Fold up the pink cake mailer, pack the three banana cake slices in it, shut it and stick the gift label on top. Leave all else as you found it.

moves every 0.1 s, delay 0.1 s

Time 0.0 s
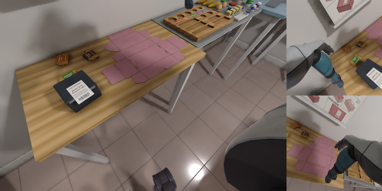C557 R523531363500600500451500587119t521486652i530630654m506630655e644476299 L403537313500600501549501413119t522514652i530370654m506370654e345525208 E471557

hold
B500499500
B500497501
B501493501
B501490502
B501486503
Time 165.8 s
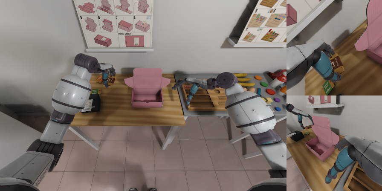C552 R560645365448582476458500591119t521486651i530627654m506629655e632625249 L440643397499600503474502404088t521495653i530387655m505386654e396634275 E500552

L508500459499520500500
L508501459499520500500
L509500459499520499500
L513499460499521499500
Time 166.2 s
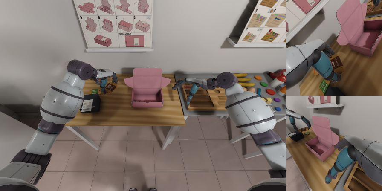C552 R560645365448582476458500591119t521486651i530627654m506629655e632625249 L444643380498600503448502414088t521495653i530387655m505386654e386634265 E500552

L520500466500521500500
L528501473500520500500
L535501484499520500500
L539500493499520500500
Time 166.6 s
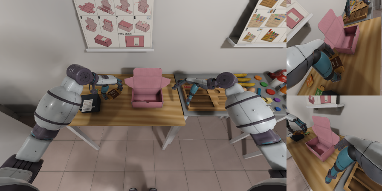C552 R560645365448582476458500591119t521486651i530627654m506629655e633625249 L453643368498600505426502432088t521495653i530387655m505386654e381633260 E500552

L541499499499520500500
L542500502500520499500
L541499503500520499500
L541499503500520500500
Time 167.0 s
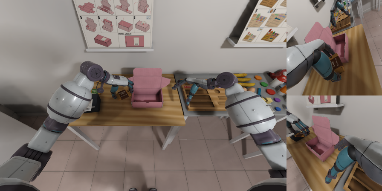C552 R560645365448582476458500591119t521486651i530627654m506629655e632625249 L469643367499600505410502456088t521495653i530387655m505386654e386632269 E500552

L541499503500520500500e525498530
L542500503500520500500e528499528
L543502504500517500500
L545504506500513500500
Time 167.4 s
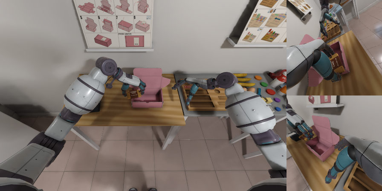C552 R560645365448582476458500591119t521486651i530627654m506629655e632625249 L486643368500600505402501483088t521495653i530387655m505386654e396631281 E500552

L548510511500507500500
L547514514
L531511511
hold
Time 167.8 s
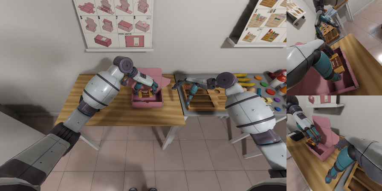C552 R560645365448582476458500591119t521486651i530627654m506629655e632625249 L505647373500600505400500492088t521494653i530387655m505386654e410631291 E500552

L500500500501500499500
hold
hold
L501516504
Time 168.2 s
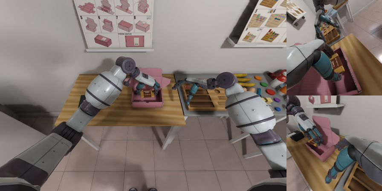C552 R560645365448582476458500591119t521486651i530627654m506629655e633625249 L506647374500600505400501492088t521495653i530387655m505386654e412631292 E500552

L503532507
L503543508500499500500
L502539508
L501532505t502486501i499509501m501506500
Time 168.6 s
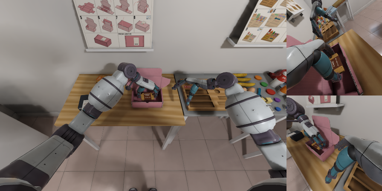C552 R560645365448582476458500591119t521486651i530627654m506629655e632625249 L507660376500600505400501491088t521495653i530387655m505386654e413633290 E500552

L501525502
L501520501
L501518501
L500512501
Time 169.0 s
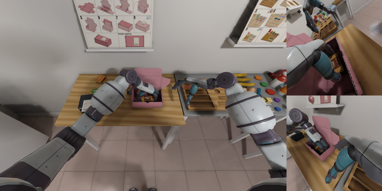C552 R560645365448582476458500591119t521486651i530627654m506629655e632625249 L507670377500600505400501491088t523495654i529387655m506386654e415635288 E500552

Lt500485500
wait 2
Lt499489500i500507500m500504500
Lt500496500i500502500m500502500
Lt500501500i500499500m500499500
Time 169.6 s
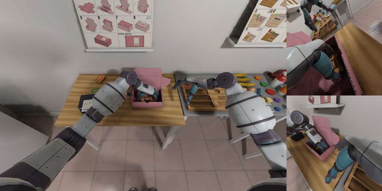C552 R560645365448582476458500591119t521486651i530627654m506629655e632625249 L507672378500600506400501491089t522495654i530386655m506386655e415635287 E500552

hold
Lt500501500i500499500m500499500
Lm500499500
Lt500503500i500497500m500497500
Lt500508500i500493500m500494500
Lt499511500i500494501m500492500
Li500495500
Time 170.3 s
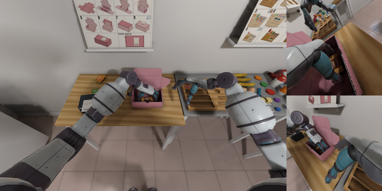C552 R560645365448582476458500591119t521486651i530627654m506629655e632625249 L507672378500600506400501491103t522503654i530379655m506380655e415635287 E500552

hold
hold
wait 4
L500499500
hold
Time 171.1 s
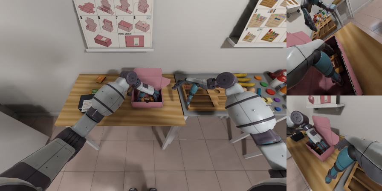C552 R560645365448582476458500591119t521486651i530627654m506629655e632625249 L507672378500600506400501491112t521508653i530376655m506376655e415635287 E500552

hold
hold
L500478498t500502500i500497500m500497500
L500455496t500503499e497493509
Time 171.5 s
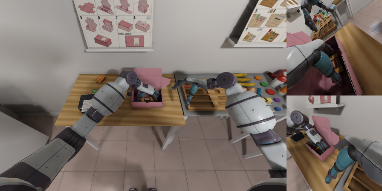C552 R560645365448582476458500591119t521486651i530627654m506629655e632625249 L507672377500600506400501491112t521508653i530376655m506376655e415635287 E500552

L498440496500500500500i500498500e496489513
L494445494
L480454493
L465465492499500500500
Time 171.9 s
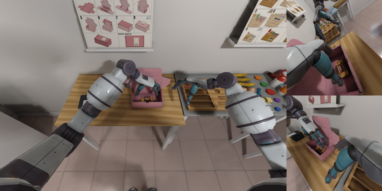C552 R560645365448582476458500591119t521486651i530627654m506629655e632625249 L505650376501600506400501491117t521511653i530374655m506373655e413632291 E500552

L451481490498499500500
L445492490
L442499490498499500500
L443500491
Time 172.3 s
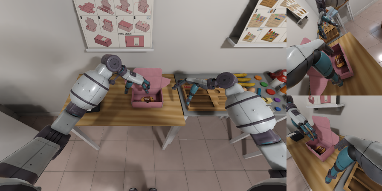C552 R560645365448582476458500591119t521486651i530627654m506629655e632625249 L486643372501600505401501490118t521511652i530374655m506373655e400629287 E500552

L443501491e466494477
L443501491498500500500
L443501492498499500500
L443500497
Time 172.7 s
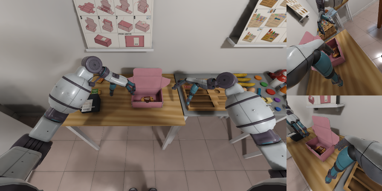C552 R560645365448582476458500591119t521486651i530627654m506629655e632625249 L463643368501600504401502489118t521511652i530374655m506373655e385627277 E500552

L444501505499499501500
L446503515498499501500
L450504524
L453504531
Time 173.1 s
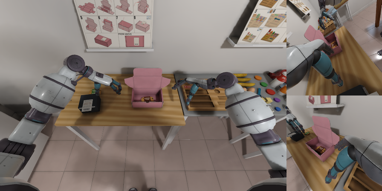C552 R560645366448582476458500591119t521486651i530627654m506629655e632625250 L441643371501600502401501488118t521511652i530374655m506373655e374621272 E500552

L454504534499499501500
L455503535
L455504534
L455505534500499501500
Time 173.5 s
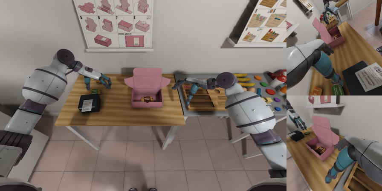C552 R560645365448582476458500591119t521486651i530627654m506629655e632625249 L422645384501600501401501487118t521511652i530374655m506373655e372615278 E500552

L456511533
L461519530
L474535520500500501500
L488545510
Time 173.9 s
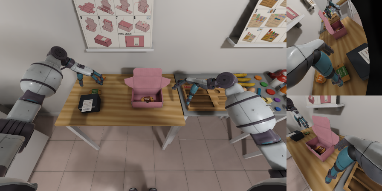C552 R560645365448582476458500591119t521486651i530627654m506629655e632625249 L405651397501600500401501486118t521511652i530374655m506373655e374609287 E500552

L497535502
hold
hold
hold
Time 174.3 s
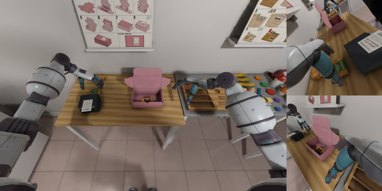C552 R560645365448582476458500591119t521486651i530627654m506629655e632625249 L403661398501600500401501486118t521511652i530374655m506373655e377611289 E500552

hold
hold
L501515500
L502528500
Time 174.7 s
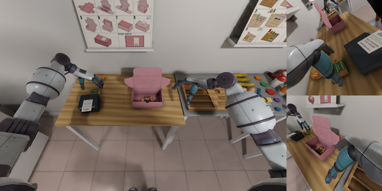C552 R560645365448582476458500591119t521486651i530627654m506629655e632625249 L403662398500600500401500486118t521511652i530374655m506373655e377611288 E500552

L503532499
L501522500
L500512500
hold
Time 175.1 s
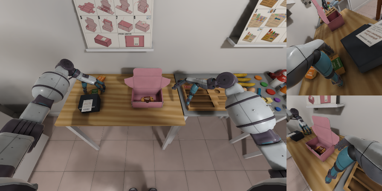C552 R560645365448582476458500591119t521486651i530627654m506629655e632625249 L404673398501600500401500486118t521511652i530374655m506373655e380614289 E500552

L500500500
hold
Lt500496501m500501500
Lt500492501i500503500m500505500
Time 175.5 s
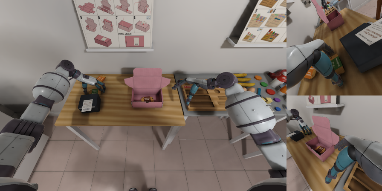C552 R560645365448582476458500591119t521486651i530627654m506629655e632625249 L404673398500600500401500486117t521511652i530374655m506373655e380614289 E500552

Lt500489501i500506500m500508500
Lt500489500i500508499m500510500
Lt500490500m500511500
Lt500490500i500505499m500511500
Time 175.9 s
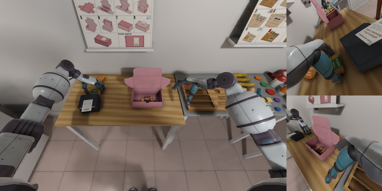C552 R560645365448582476458500591119t521486651i530627654m506629655e632625249 L404673398500600500401500486095t522498654i530384655m506383655e380614289 E500552

Lt500495500i500507500m500505500
Lt499502500i500510500m500499500
Lt499497500i500501500m500501500
Lt500489501i500502501m500503500
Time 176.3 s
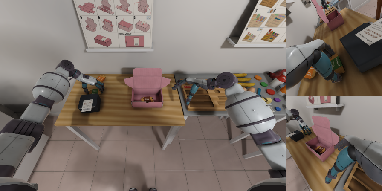C552 R560645365448582476458500591119t521486651i530627654m506629655e632625249 L404673398500600500401500486091t521499653i530389654m505387655e380614289 E500552

Lt501482501i500505501m500505500
Lt501484500i500508500
Lt501486500i500509501
hold
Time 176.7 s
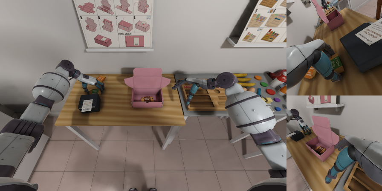C552 R560645365448582476458500591119t521486651i530627654m506629655e632625249 L404673398500600500401500486088t522495654i530387655m505386655e380614289 E500552

hold
hold
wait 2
L500478499
L501457498
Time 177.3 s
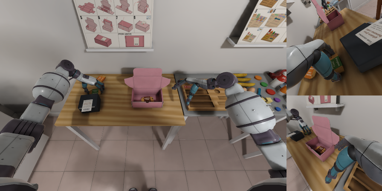C552 R560645365448582476458500591119t521486651i530627654m506629655e632625249 L404673398500600500401500486088t522495654i530387655m505386655e380614289 E500552

L504443495
L511449489
L522461481
L534473475500501499500
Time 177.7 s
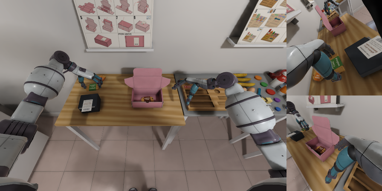C552 R560645365448582476458500591119t521486651i530627654m506629655e632625249 L405654396500600501401500486088t522495654i530387655m505386655e375611287 E500552

L541485470
L544490468500501499500
L545494467500501499500
L546495467501501499500
